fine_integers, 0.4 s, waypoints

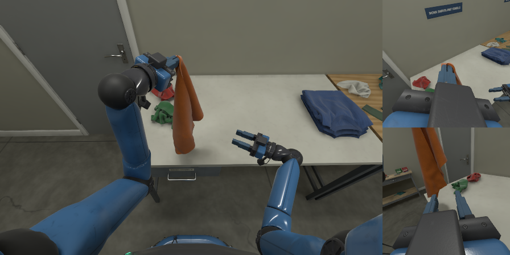R 526 -201 1045, 48 88 -4, 88 -48 0, 44. L 579 52 1372, 86 -46 -21, -51 -80 -32, 2. Base. Head 0 52. Camera 106 0 1654, 62 0 -79, 0 -100 0
52649,-20121,104547,-15974,-9508,-15394,4401,57870,5174,137228,21663,-9521,19109,182,0,0,0,-17,9073

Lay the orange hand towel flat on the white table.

51960,-19378,105734,-16238,-9261,-15619,4401,57796,5159,137265,21477,-3663,16583,42,9,0,0,-23,9075
